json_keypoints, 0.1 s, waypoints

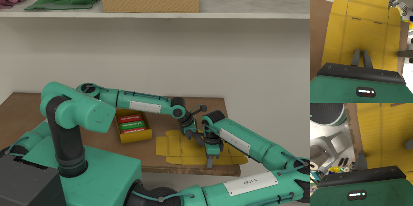R 506 -290 12, -2 -1 -100, 94 35 -3, 0. L 631 -224 17, 16 -49 -86, -95 -33 1, 13. Base. Camera -427 -437 853, 80 32 -51, 37 -93 -2
{"right": {"points": [509.4, -289.4, 132.2, 497.1, -293.9, 12.5, 515.9, -286.9, 12.0]}, "left": {"points": [611.0, -165.2, 119.9, 614.9, -229.1, 17.1, 646.4, -218.3, 16.9]}, "base": [0.0, 0.0, 0.000]}

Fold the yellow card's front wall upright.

{"right": {"points": [511.2, -292.9, 130.2, 498.8, -297.4, 10.5, 517.4, -290.3, 10.0]}, "left": {"points": [609.0, -163.4, 124.8, 611.4, -226.0, 21.1, 643.3, -215.4, 20.9]}}
